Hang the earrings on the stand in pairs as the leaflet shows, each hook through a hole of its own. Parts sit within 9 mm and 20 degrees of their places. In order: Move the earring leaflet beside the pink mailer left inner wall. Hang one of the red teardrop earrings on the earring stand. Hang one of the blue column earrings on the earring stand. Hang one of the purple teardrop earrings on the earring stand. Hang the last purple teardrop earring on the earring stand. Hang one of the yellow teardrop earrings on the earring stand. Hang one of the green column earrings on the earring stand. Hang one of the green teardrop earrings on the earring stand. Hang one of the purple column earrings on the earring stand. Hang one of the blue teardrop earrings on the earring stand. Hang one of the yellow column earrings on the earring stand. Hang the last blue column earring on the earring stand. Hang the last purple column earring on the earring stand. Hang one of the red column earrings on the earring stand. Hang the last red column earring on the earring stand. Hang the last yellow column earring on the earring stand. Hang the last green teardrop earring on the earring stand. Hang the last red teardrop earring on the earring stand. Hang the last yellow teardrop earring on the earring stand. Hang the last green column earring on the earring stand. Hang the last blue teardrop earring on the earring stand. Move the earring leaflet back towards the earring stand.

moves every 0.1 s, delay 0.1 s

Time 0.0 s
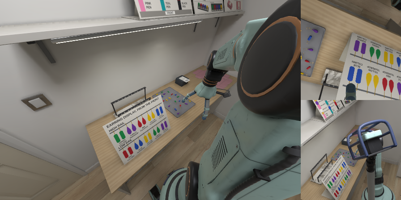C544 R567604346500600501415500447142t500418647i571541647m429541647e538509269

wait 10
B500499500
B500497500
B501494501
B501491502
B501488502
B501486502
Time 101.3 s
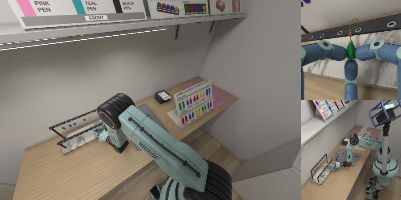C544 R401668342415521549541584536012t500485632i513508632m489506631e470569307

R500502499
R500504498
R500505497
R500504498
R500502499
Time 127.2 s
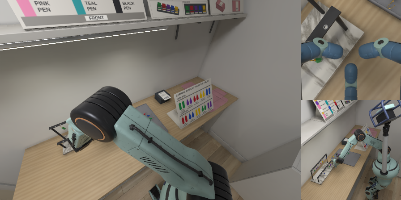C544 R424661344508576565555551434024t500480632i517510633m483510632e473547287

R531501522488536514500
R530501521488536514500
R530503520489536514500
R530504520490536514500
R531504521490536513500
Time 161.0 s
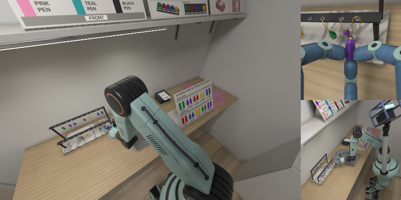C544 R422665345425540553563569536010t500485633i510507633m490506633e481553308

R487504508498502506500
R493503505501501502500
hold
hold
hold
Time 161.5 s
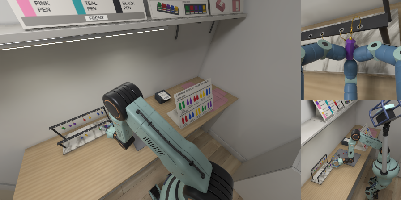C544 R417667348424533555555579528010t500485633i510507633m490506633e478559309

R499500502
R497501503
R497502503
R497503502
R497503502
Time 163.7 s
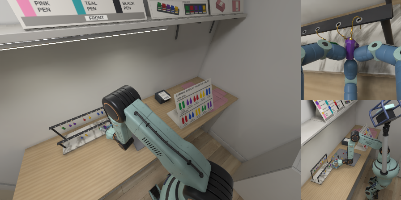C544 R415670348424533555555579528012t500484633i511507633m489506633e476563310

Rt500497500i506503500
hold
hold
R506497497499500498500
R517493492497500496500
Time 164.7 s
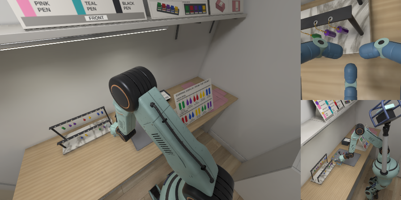C544 R432664351444568547578563501024t500480633i518510633m483510633e492539305

R519492524479508481500
R516495526478506482500
R514499528477505482500
R515504533477506483500
R514510536476509485500
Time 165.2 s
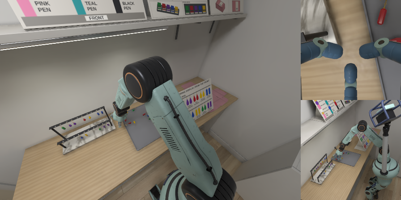C544 R440663364473594521591532474024t500480633i518510633m483510633e498537308

R510516532479509488500
R506521525485506492500
R503521516491504496500
R502519509496502498500
R500513503
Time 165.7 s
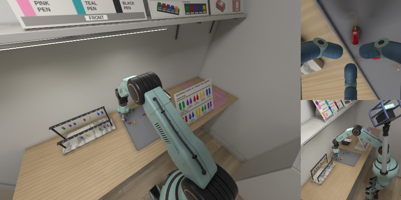C544 R445674377490599494590507457024t500480633i518510633m483510633e494559325

R499506500500500500500
R500501500
hold
hold
R500506498502500497500
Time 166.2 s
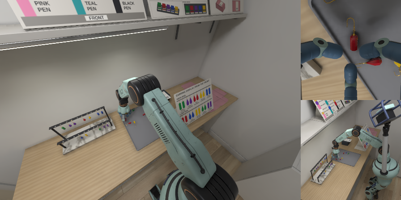C544 R445675377490599494590506457024t500480633i518510633m483510633e494560326

R500513497504500494500
R500516497504500493500
R501515497504500494500
R500512498
R500508500
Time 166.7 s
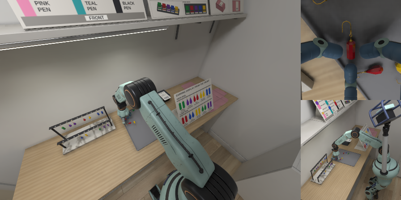C544 R446683376500600500590500457024t500480633i518510633m483510633e489564325

R500505504
R500502507
R499500508
R499500509
R499500509
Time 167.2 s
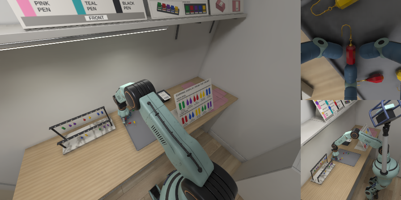C544 R445684379500600500590500457024t500480633i518510633m483510633e489567326

R500500508
R499500508
R499499508
R500492503
R501484498
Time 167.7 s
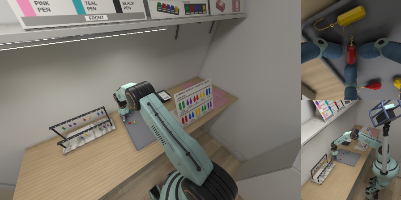C544 R445683383500600500590500457024t500480633i518510633m483510633e490569327

R500480499
R500481502
R500488502
R500496501500501499500
hold
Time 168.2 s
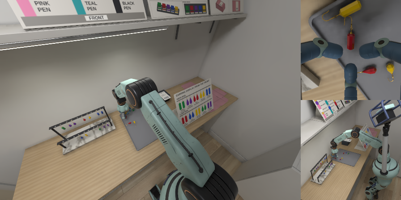C544 R445675383500600500590500457024t500480633i518510633m483510633e491564326

R500501500500500500500
hold
R500500500
R499501499
R499508495500502500500
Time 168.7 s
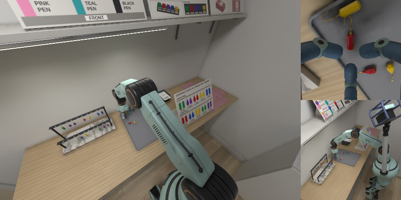C544 R445675383500600500590500457024t500480633i518510633m483510633e491564326

R499516492500504500500
R499518494
R499516498
R500511500
R499506500
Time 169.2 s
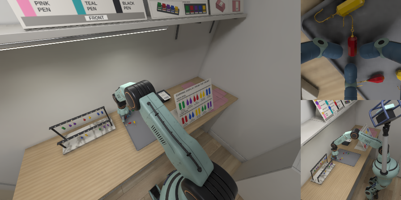C544 R445683381500600500589500454024t500480633i518510633m483510633e489568326

R495500500
R491496500
R493496500
hold
hold
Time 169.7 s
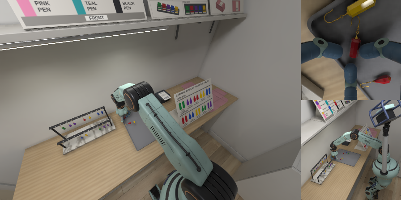C544 R442683381500600500589500454024t500480633i518510633m483510633e488569326

R502503500t500506500i496497500m505498500
R504505499
R503504499i495497500m504498500
R501501500t500501499i498499499m502499499
Rt500502499i497498498m503498498
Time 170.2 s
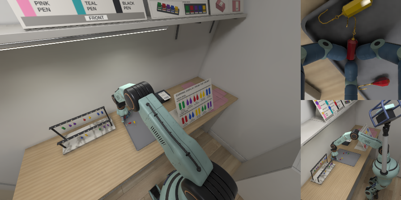C544 R443684380500600500589500454014t500486633i514508633m487508633e488569326

hold
hold
R500488497500499501500i498499499
R501475492501499504500
R500468483504497511500
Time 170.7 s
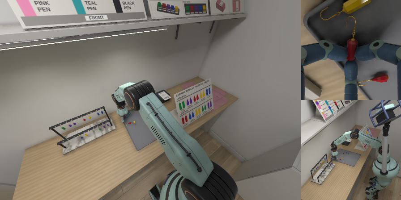C544 R443679379497600501589503454011t500486632i512508632m489506631e490564324

R499468474508494517500t500502499i498498499
R497469468514491518500
R494472464519490516500m501499500
R490477461523491513500
R486481459526492511500t500501499
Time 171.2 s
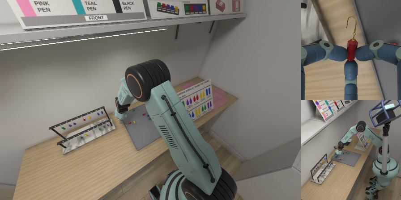C544 R440664364469592523589537473010t500487632i512508632m490506631e498541312

R481485460529489509500i499498499m499500500
R476488460532485505500m499501501
R473492463534486498500
R470496465536489492500t500501500i500499500m499501501
R467499468537493487500
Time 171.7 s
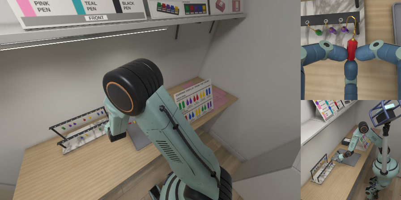C544 R426656342454561564588541525011t500487632i512507632m489506632e486536292

R464502470536496484500
R462504470534501482500
R460505471531505482500t500499500
R459507472525509483500
R459508475519512486500
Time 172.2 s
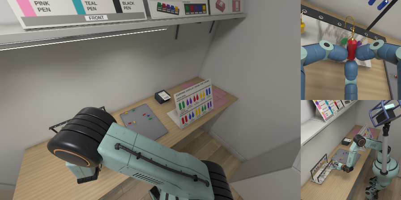C544 R408656328469530590594495534012t500486633i513507633m489507632e465554276

R460508478511514490500
R462508481505513494500t500501499i499500499
R463507484500511498500i498499499
R463508486497509501500t500502500m501499500
R464508490495507504500t500502500
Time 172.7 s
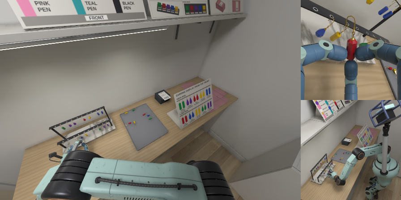C544 R386661317498521598598479506011t500486632i512507632m489507632e451587261

R465509493494506507500t500502499m501499499
R468508499495504510500
R473508504497503512500t500501499
R480507509499503513500i499498499m499501500
R487505511500502512500m499501501
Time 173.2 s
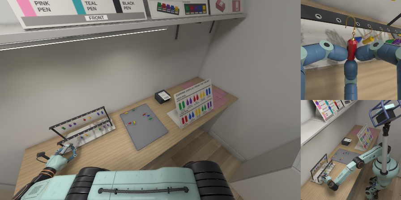C544 R372666316504529595600496497010t500487632i512508633m490506631e450614258

R493502508i500499499
hold
R499499501501499501500
hold
Ri499499500
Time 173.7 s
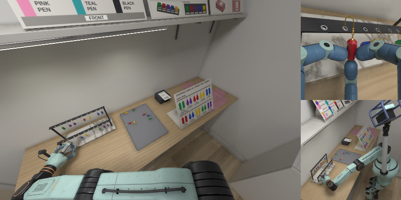C544 R370667318502529596600503497011t500487632i513508632m489507632e450618259

R500500501
R501502503
R501505505
R501505505
R501504505
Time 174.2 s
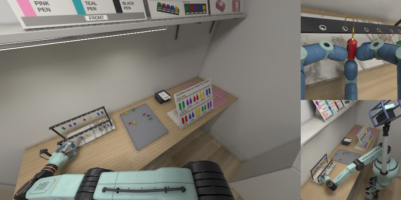C544 R371668320502529596600503497011t500487632i513508633m489507632e451619260

R501502504
R500502502
R500501501
hold
hold
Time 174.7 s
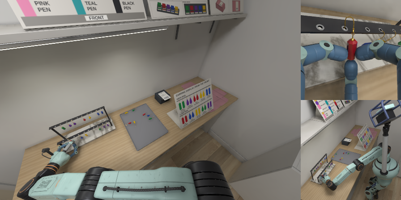C544 R371669321502529596600503497011t500487632i513508633m489507632e451619261

hold
R500502499
R501504498
R501505498
R501505498
hold
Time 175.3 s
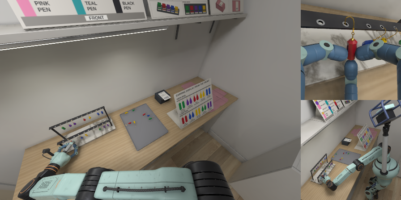C544 R371671321502529596600503497011t500487632i513508633m489507632e451620260

hold
hold
Rt500500501
Rt500499500i499500500
Rt500498500i502501500m498501500
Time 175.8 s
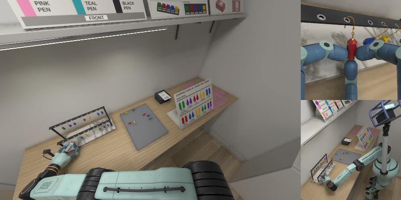C544 R371671320502529596600503497011t500487633i512508633m489507632e451621260

Rt500496499i504502500m496502500
Rt500495500i505503500m495503500
Ri504502500m495503500
Ri502501500
Rt500499500
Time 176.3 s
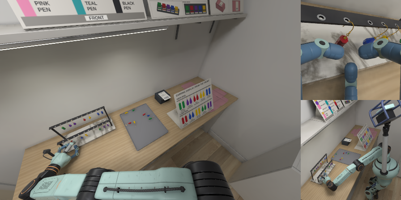C544 R371671320502529596600503497023t500481633i517510633m483510632e451621260

R503499496499499496500t500499500m499500501
R509496490499497489500
R516493490500494482500
R521493497500491477500
R524493503499487474500
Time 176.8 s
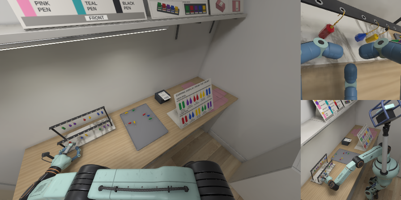C544 R377669317500529596597478507024t500480632i517510633m482510633e449602261

R527495508497484471500
R530496511497482468500
R532496514497479467500
R532496515496477467500
R531496516496476467500
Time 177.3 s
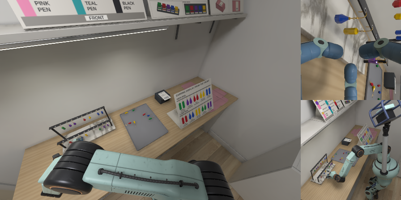C544 R391666323485537592566434537024t500480632i517510633m482510633e453578267

R529497516496476468500
R528497517496475469500
R528496517497473470500
R528496518498471471500
R527497518499470472500
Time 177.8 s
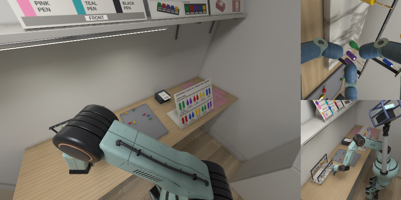C544 R406665331470555578495418557024t500480632i517510633m482510633e465555279

R525498517499470473500
R524498517500469473500
R524498517502468475500
R524498518503466477500
R524498518503466477500
